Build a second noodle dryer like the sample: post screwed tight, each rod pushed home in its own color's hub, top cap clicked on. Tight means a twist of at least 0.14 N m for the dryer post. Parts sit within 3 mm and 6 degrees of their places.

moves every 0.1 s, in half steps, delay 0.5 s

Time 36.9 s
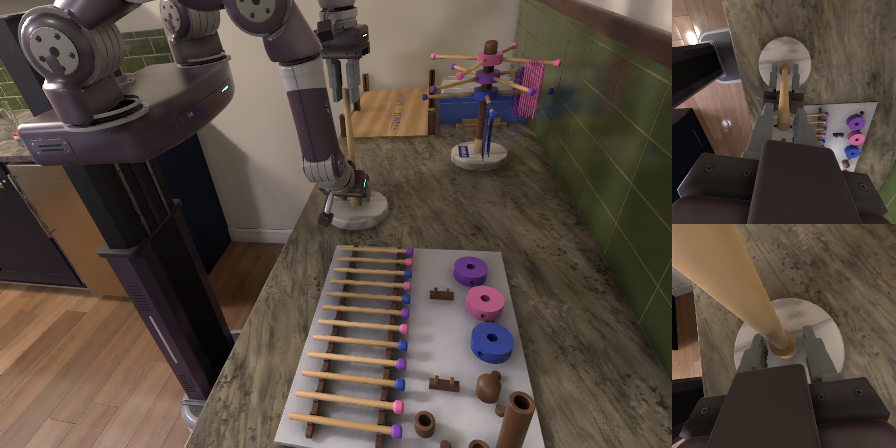C535 R500616446523571567595500467046e471508407 L500559444500600500597500476026e455455472

L497500499499456498500
hold
L496498502
hold
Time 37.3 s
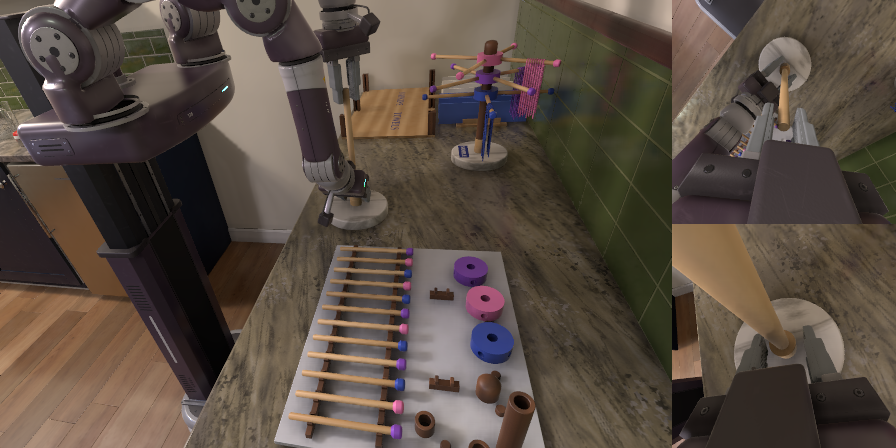C535 R500616446523571567595500467046e471508407 L500559444500600500582500557026e455455472

L498498501500500500483
hold
hold
hold
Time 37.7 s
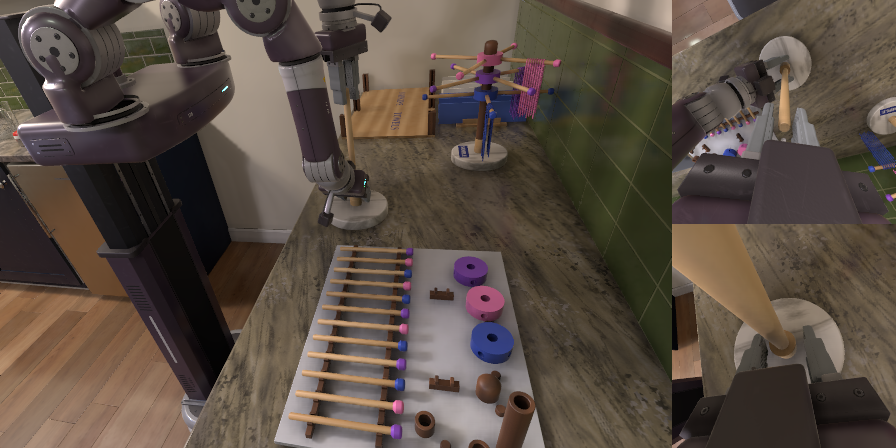C535 R500616446523571567595500467046e471508407 L500559444501600499570500572026e455455472

L496498500500506500495
L498498501500530500500
L498500501500560500500
L497500499502590499500
L496500500502610499500
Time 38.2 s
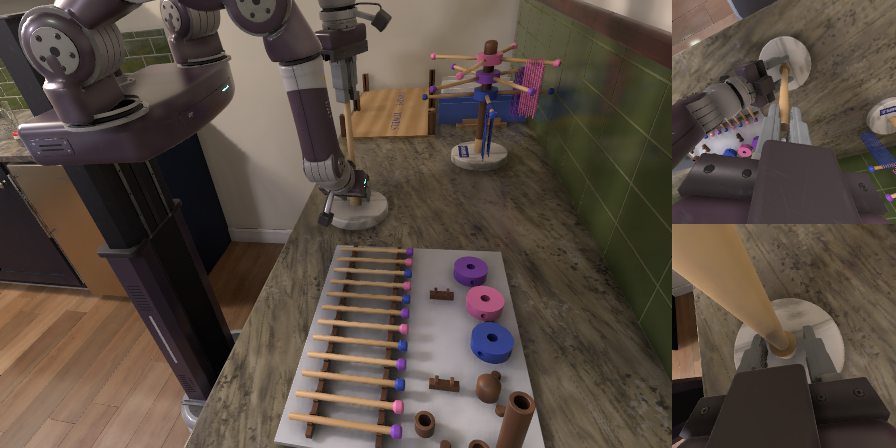C535 R500616446523571567595500467046e471508407 L500559444501600499570500572013e455455472

L498500501500616500500
L498500501501620502500
L498500501500620500500
L498500501500620500500
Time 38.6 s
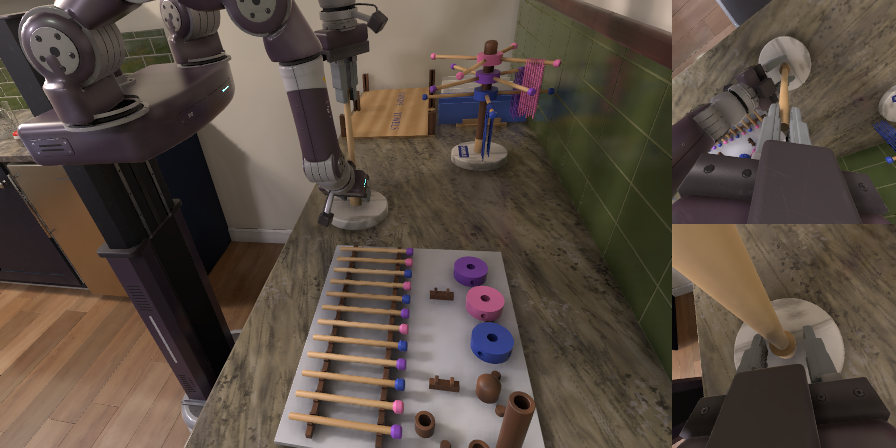C535 R500616446523571567595500467046e471508407 L500559444501600499588500547013e455455472

L498500501500620500500
L498500501500620500500
L498500501500620500500
L500500500500614500500
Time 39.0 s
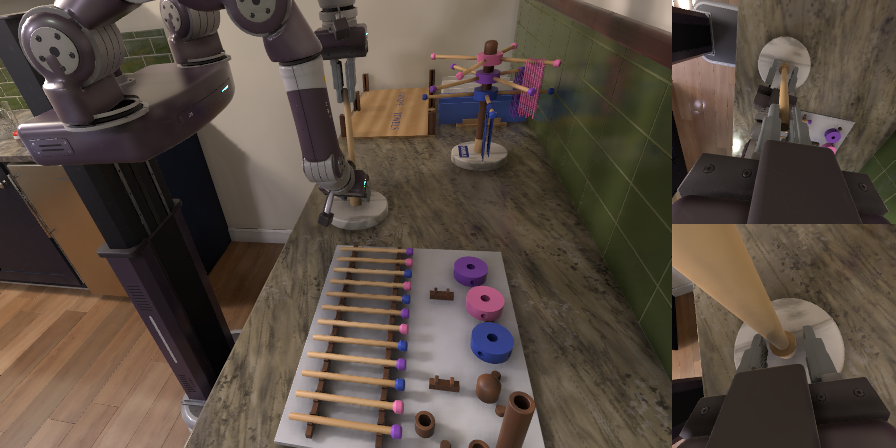C535 R500616446523571567595500467046e471508407 L500559444500600500593499462013e455455472

L499500498502588499500
L497500499502558499500
L498500501500544500500
L498500501500540500500
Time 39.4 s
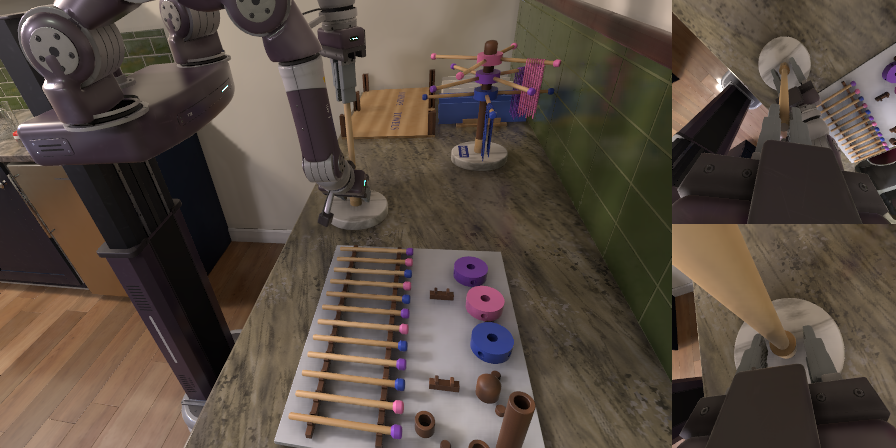C535 R500616446523571567595500467046e471508407 L500559444500600499529499404013e455455472

L499498498500540500500
L499498498500544500500
L497500499500572500500
L497500499500602500504
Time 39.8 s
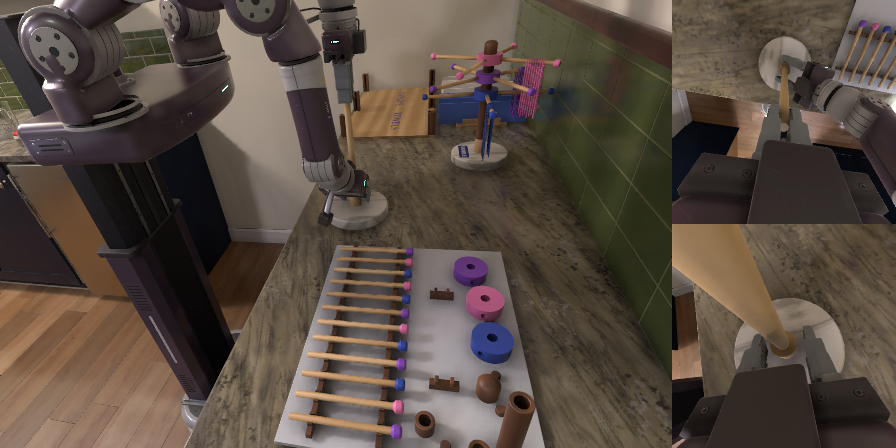C535 R500616446523571567595500467046e471508407 L500559444500600500472500404013e455455472

L497500499500616500500
L497500499500620500500
L497500499500620500500
L497500499500620500500
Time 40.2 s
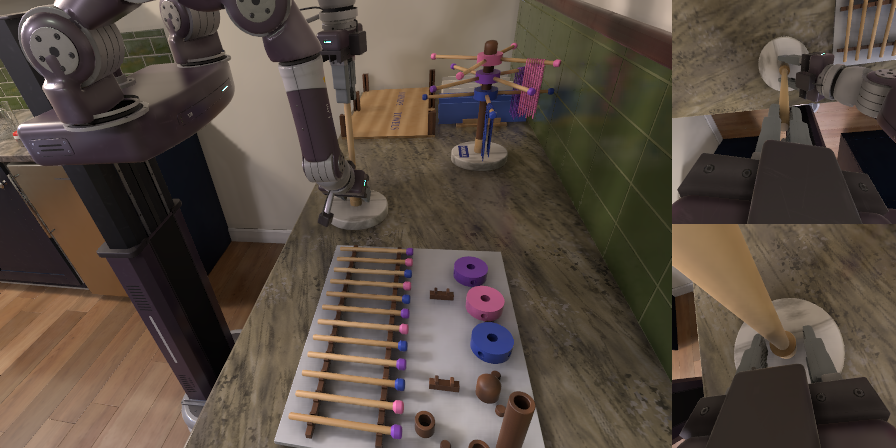C535 R500616446523571567595500467046e471508407 L500559444500600500441500419013e455455472

L497500499500622500500
L497500499500622500500
L497500499500620500500
L497500499500620500500
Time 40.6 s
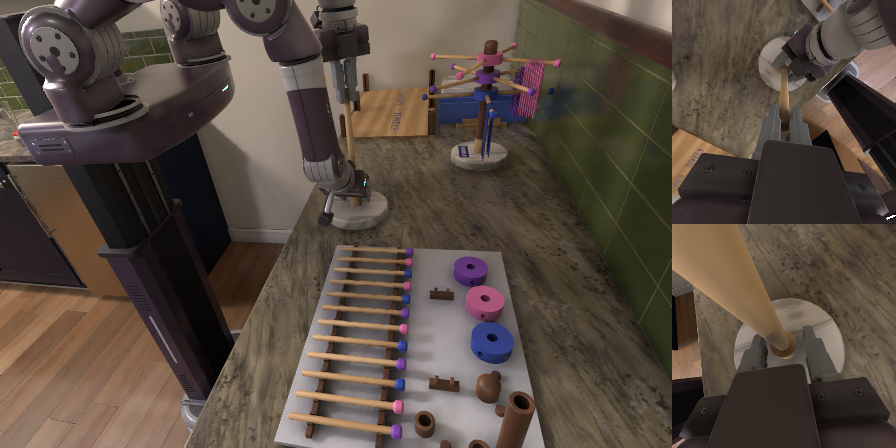C535 R500616446523571567595500467046e471508407 L500559445500600500400500491013e455455472

L497500499500620500500
L497500499500616500500
L497500499500600500500
L497500499500578500500
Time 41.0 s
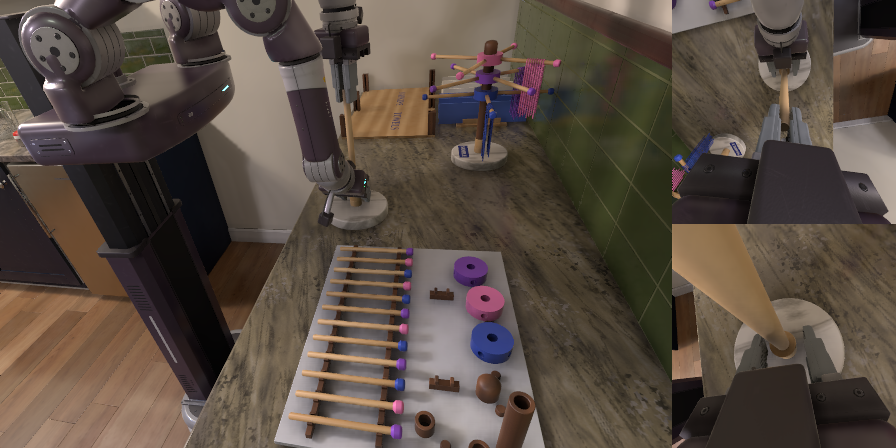C535 R500616446523571567595500467046e471508407 L500559445500600500431500572013e455455472

L497500499500544500500
L497500499500514500513
hold
hold
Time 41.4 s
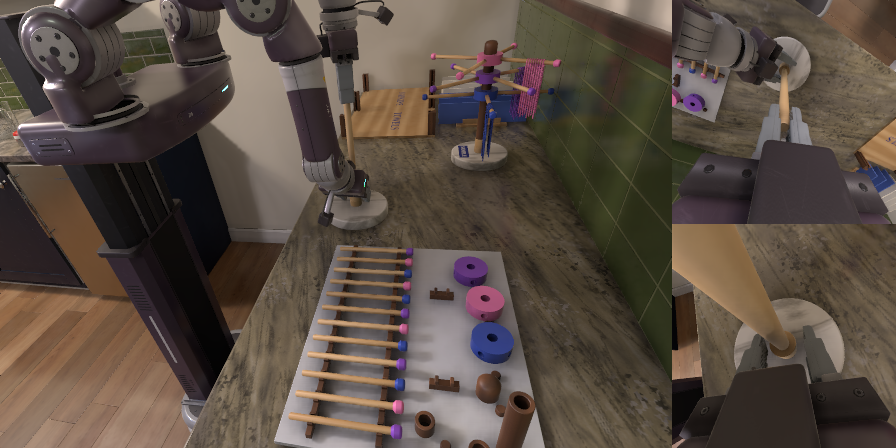C535 R500616446523571567595500467046e471508407 L500559444500600500510500599013e455455472

Le503492497
hold
hold
L496498502
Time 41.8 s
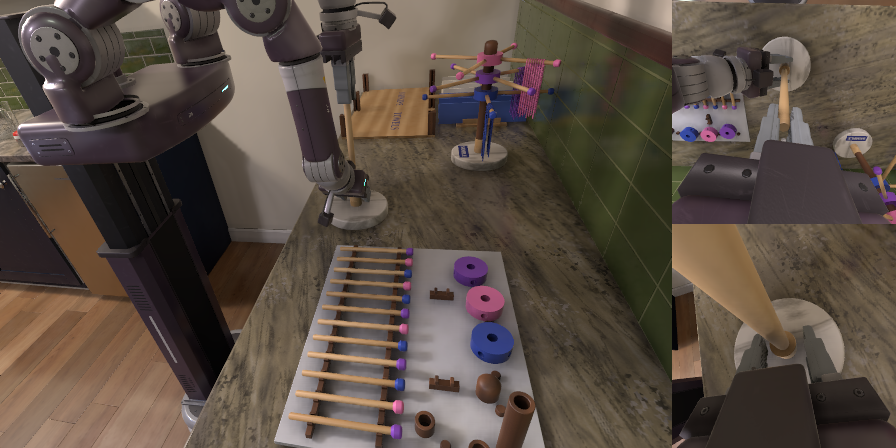C535 R500616446523571567595500467046e471508407 L500559444500600500537500593026e455456472

hold
hold
R498496501500500500492 L498490501
R498496501500500500468 L498478501
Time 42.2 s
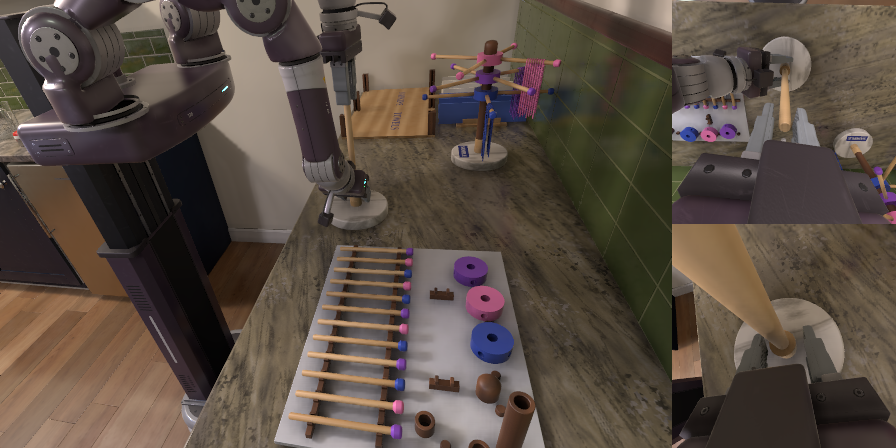C535 R500616446523571567595500467046e471508407 L500559444500600500536500593026e456455472

L498460501
L498448501
L498454501
L496470502
L498484501
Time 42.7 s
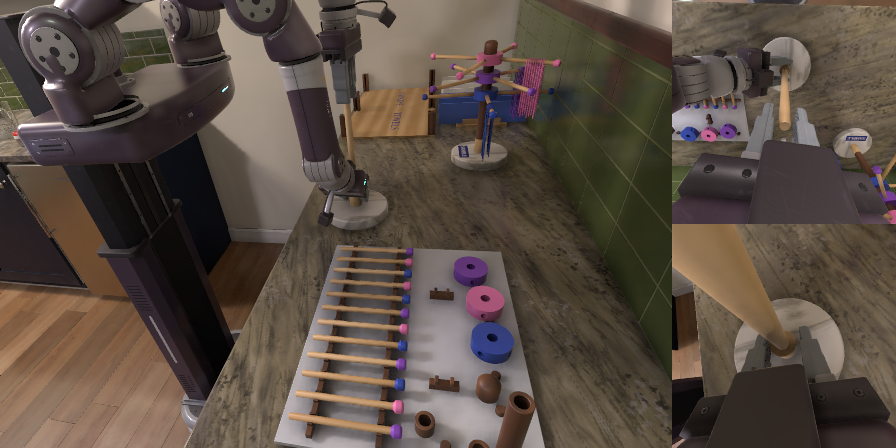C535 R500616446523571567595500467027e471508407 L500557444500600500536500593026e455454472

R499498503
R500498504500498500500
R502498510 L496500502
R507498521500498500500
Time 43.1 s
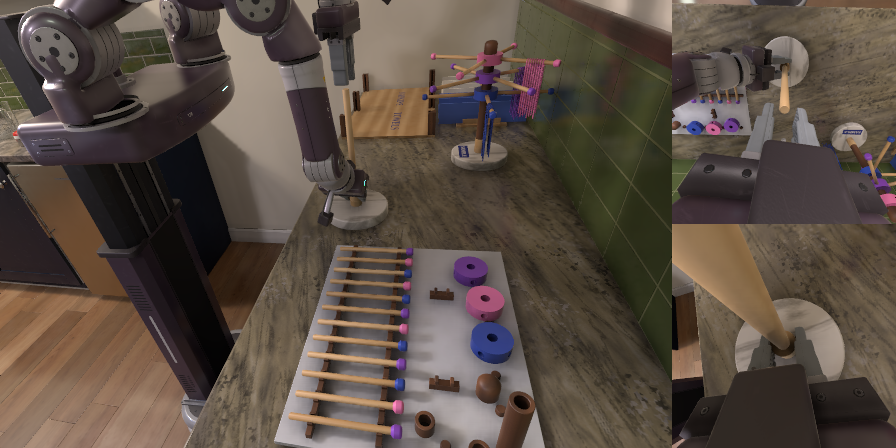C535 R500616446523571567595500467027e471508407 L500548444501600500536500593026e451451475

R511498530500496500500
R513496536502494499500
R514496538502494499500
R513496536502494499500
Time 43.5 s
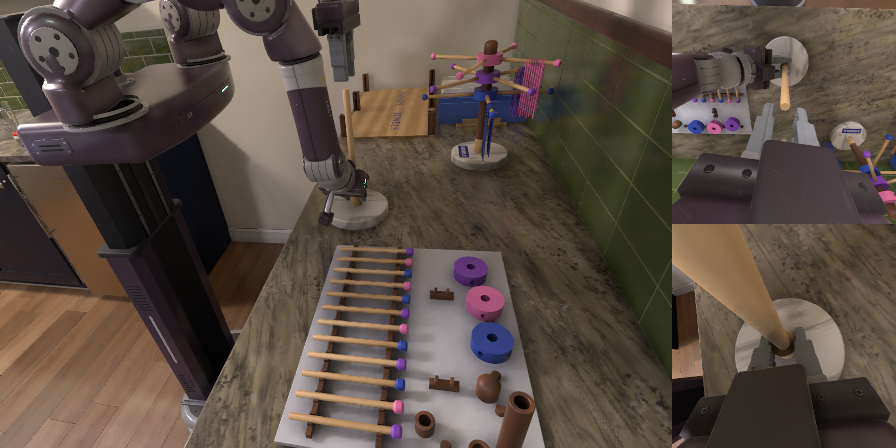C535 R500616446523571567595500468027e472508407 L500548444500600500536500593026e451450475

R509496531502494499500
R507496521
R504496514501502497500
R503496507502518499500
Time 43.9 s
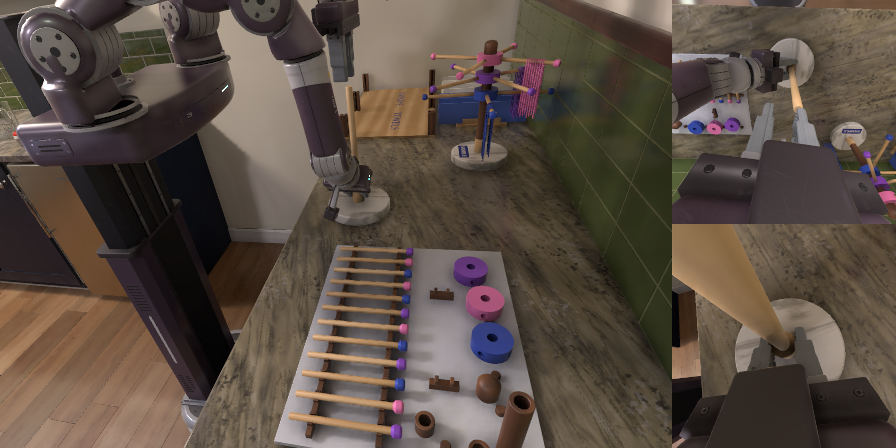C535 R502616452520571567596500472027e472508412 L500548444500600500536500593026e451450475

R502496504500534500500
R501496502500546500500
R500496500500550500500
R498496501501552502500
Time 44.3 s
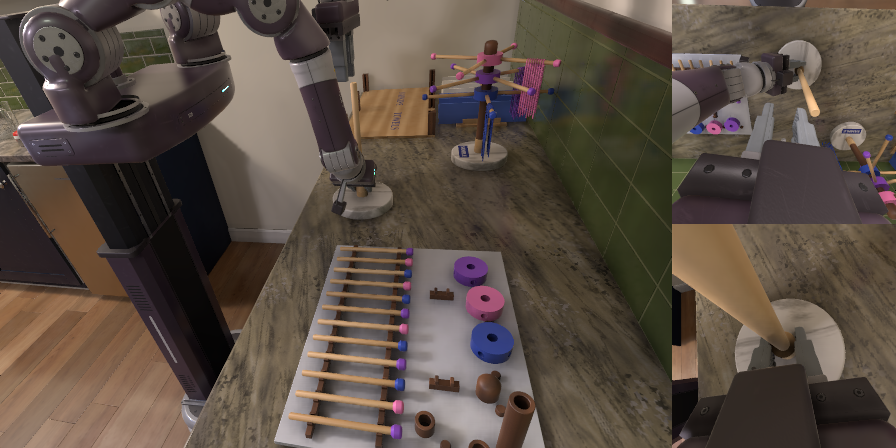C535 R504616457519571568596500473027e473509415 L500548444500600500536500593026e451450475

R497496499501554502500
R497496499500554500500
R498496501502554499500
R497496499503554501500
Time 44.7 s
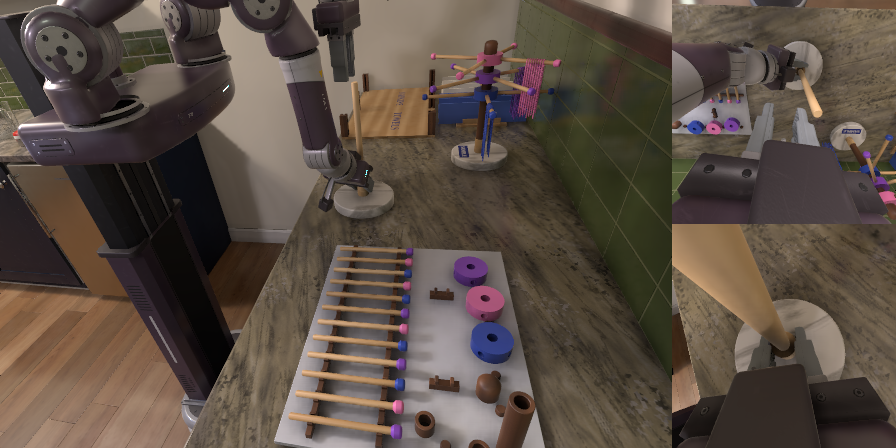C535 R506616457539571559584499445027e468508420 L500548444500600500536500593026e451450475

R499496498503554501500
R497496499502552499500
R497496499502550499500
R497496499502546499500
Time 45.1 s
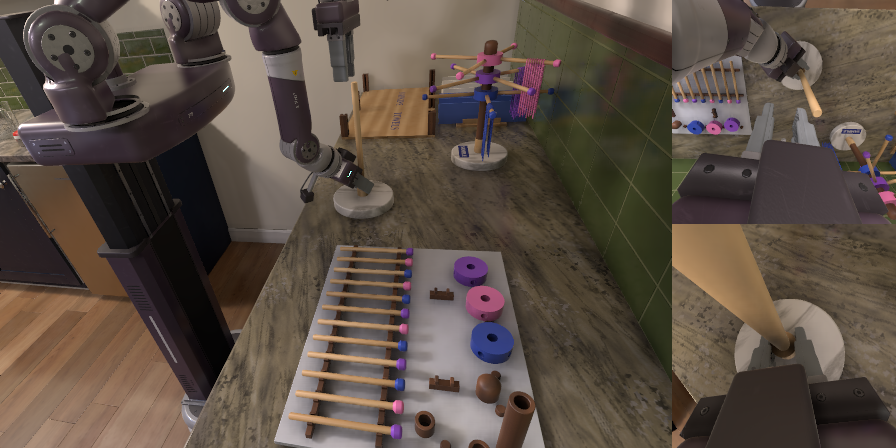C535 R506616456559571538555499417027e462507431 L500548444500600500536500593026e451450475

R498496501502542499500
R498496501502540499500
R496496502502536499500
R496496502502530499500
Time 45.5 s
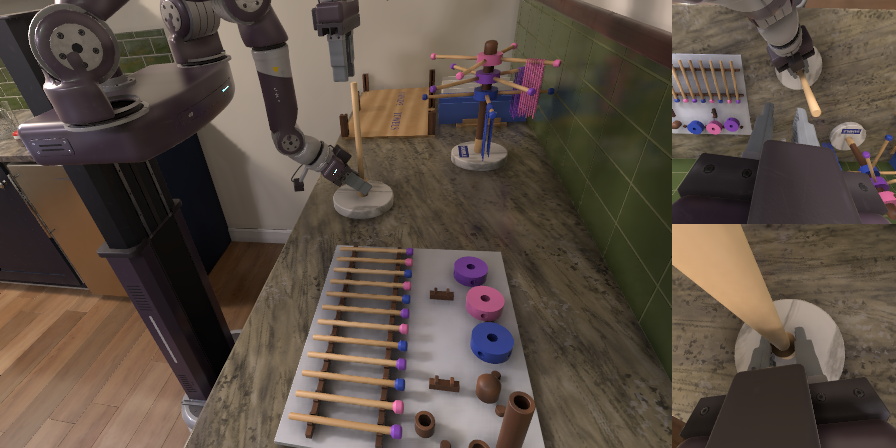C535 R506616455570571513519499402027e456507442 L500548444500600500536500593026e451450475

R496496500502524499500
R497496499502516499500
R497496499502512499500
hold
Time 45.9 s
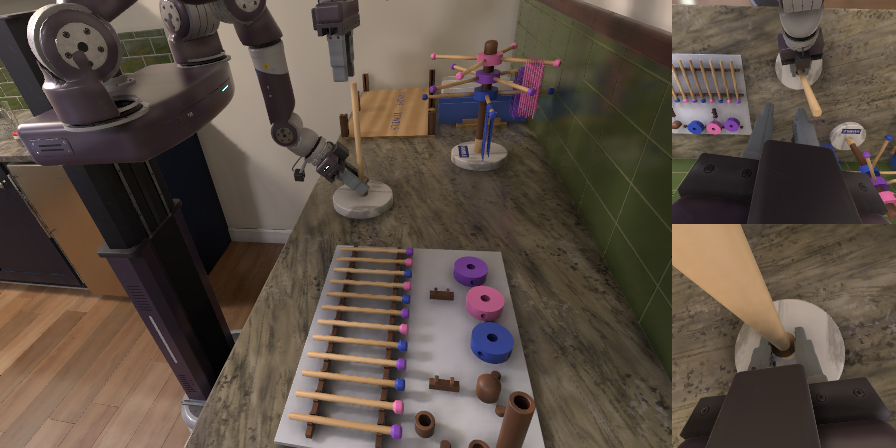C535 R506616455570571492490499400027e453508450 L500548444500600500536500593026e451450475

hold
R498498501
hold
R498498501500500500519
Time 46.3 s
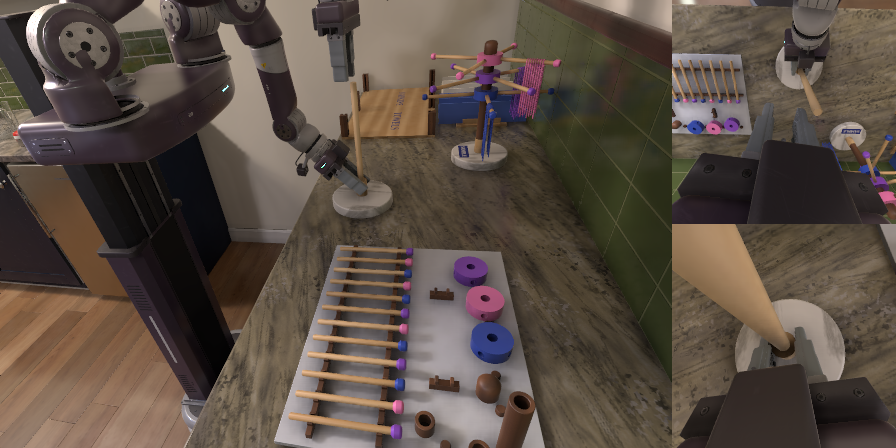C535 R506616455569571484477500403027e452508453 L500548445500600500536500593026e451450475

hold
hold
hold
hold
hold
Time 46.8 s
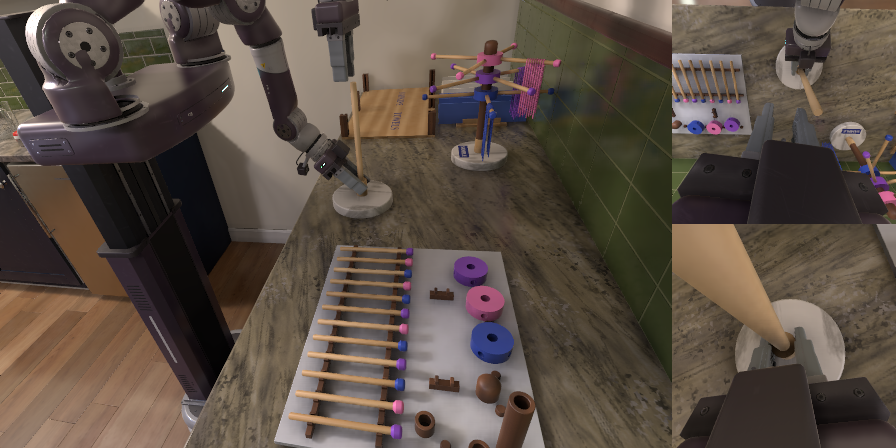C535 R506616455569571483477500403035e452508453 L500548444500600500536500593026e451450475

hold
R497498499
R497498497
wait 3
R500498500500482500504
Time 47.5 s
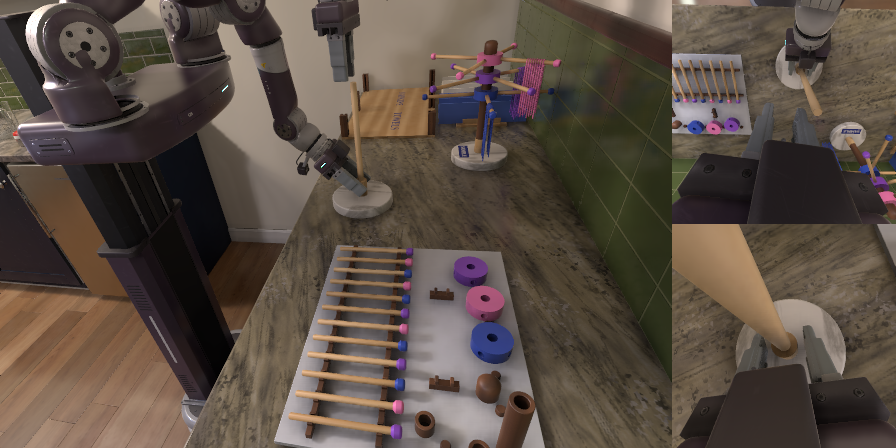C535 R506616455569571483477500403046e452508453 L500548445500600500536500593026e451451475

R499498503500464500500
R498498501502456499500
R498498501502452499500
R499498503500452500500
R497498503500454500500
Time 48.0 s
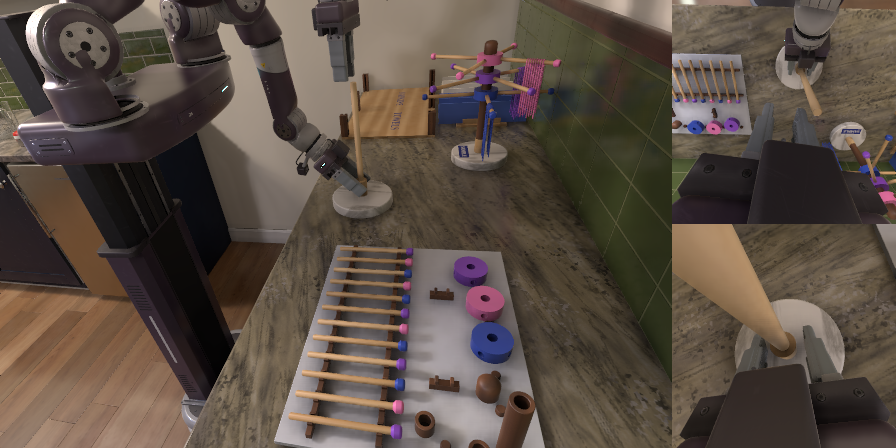C535 R506616455569571484478500402046e452508452 L500548445500600500536500593026e451451475

R497498503500456500500
R498498501502464499500
R498498501502474499500
R498498501500482500500
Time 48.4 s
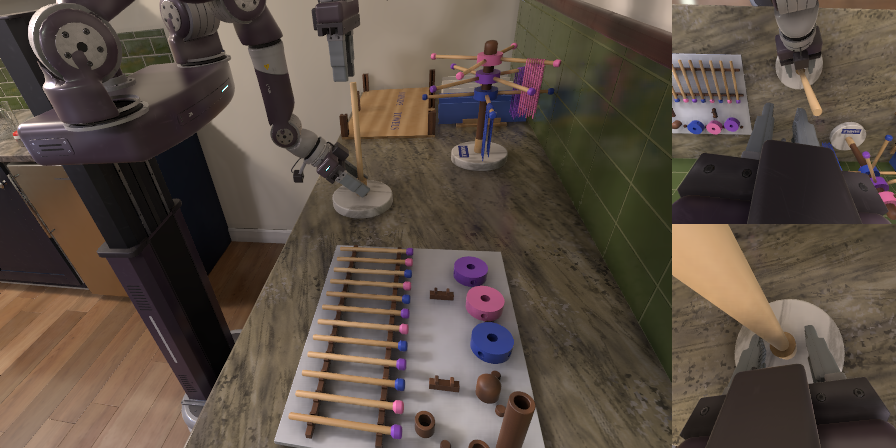C535 R506616455570571507511500401050e455507443 L500548444500600500536500593026e451451475

R497498499500490500500
hold
hold
hold
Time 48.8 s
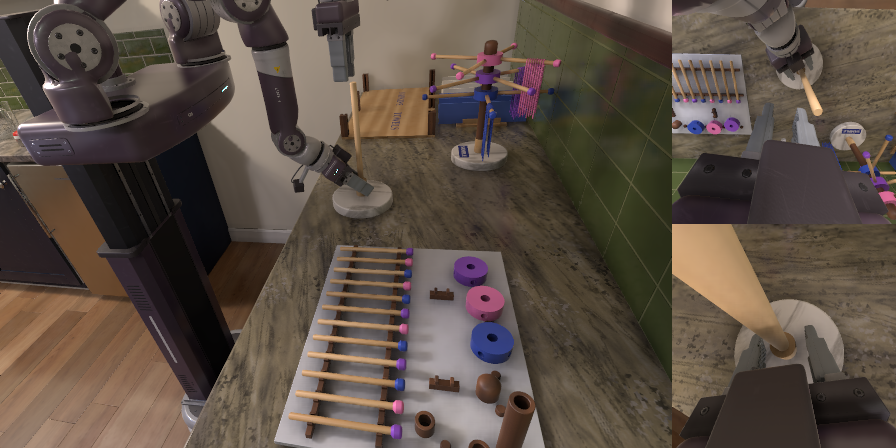C535 R506616456565571527538500408050e459507435 L500548444500600500536500593026e451450475

hold
hold
R501498502
hold
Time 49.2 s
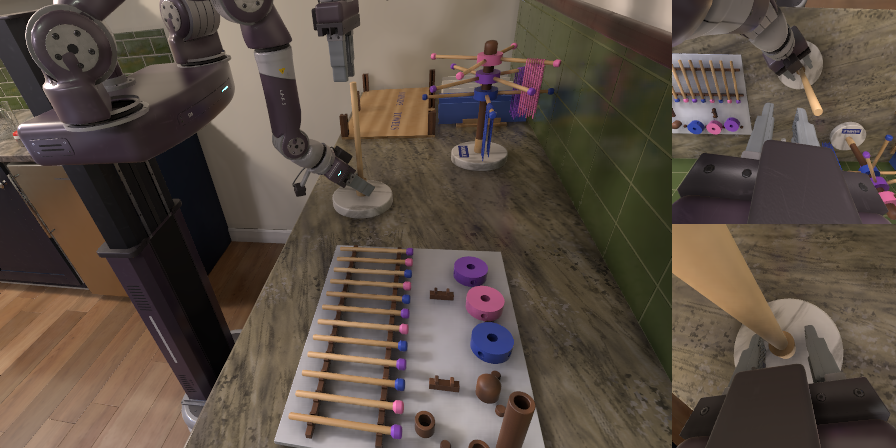C535 R506616456564571531544500410050e459507434 L500548444500600500536500593026e451450475

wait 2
R496500500500500500488
R496500502500500500464
hold
R497498499
hold
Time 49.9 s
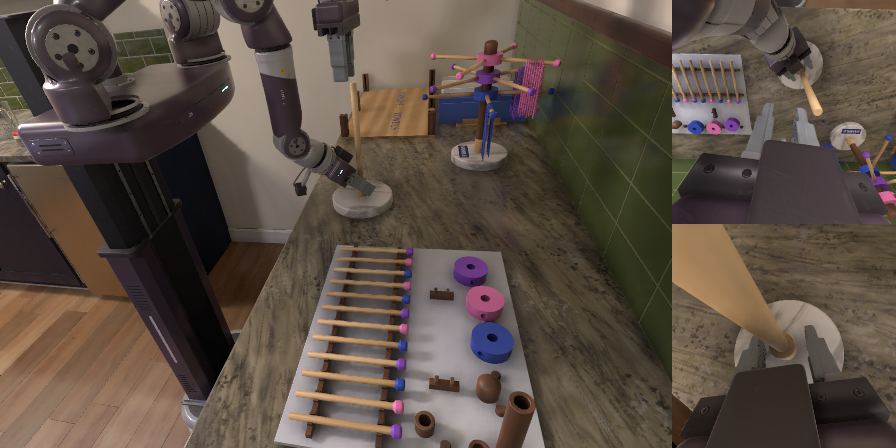C535 R506616456564571531544500410050e459507434 L500548444500600500536500593026e451450475

R497498499500502500500
R497498499500518500500
R499498498500536500500
R499498498500546500500
R497498497502548499500
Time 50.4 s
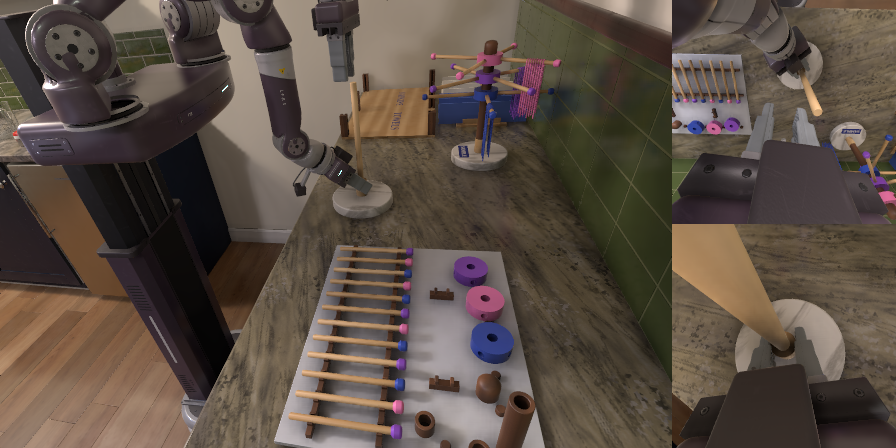C535 R506616456563571531544500410027e459507434 L500548444500600500536500593026e451451475

R495498498502548499500
R495498498502546499500
R496498500502542499500
R496498500502536499500
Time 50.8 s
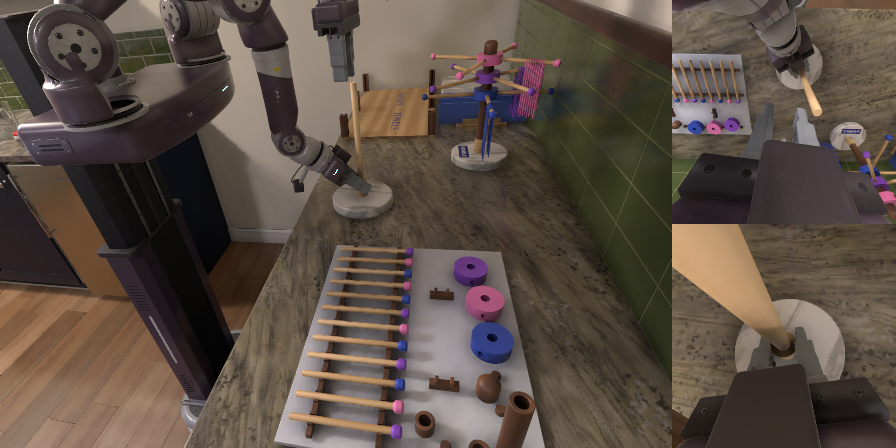C535 R506616456569571516524499403027e456507441 L500548444500600500536500593026e451450475

R496498502502528499500
R496498502503518501500
R496498502503510501500
hold
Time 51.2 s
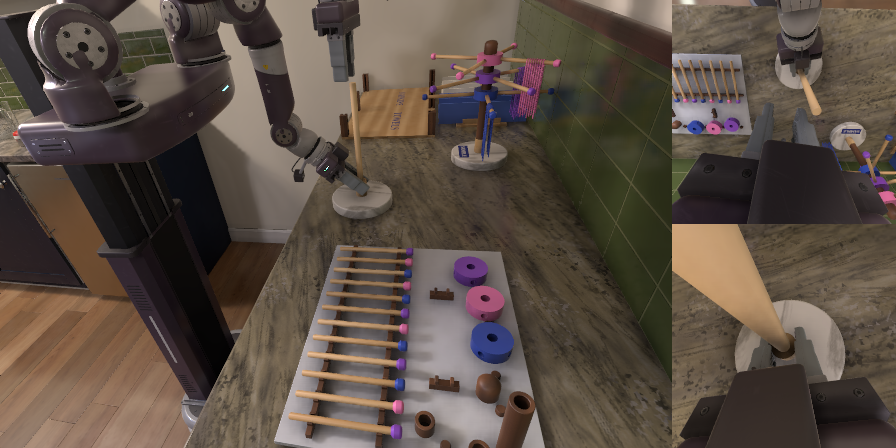C535 R506616455571570493491499400027e453508450 L500548444500600500536500593026e451450475

hold
R497498503500502500519
hold
hold
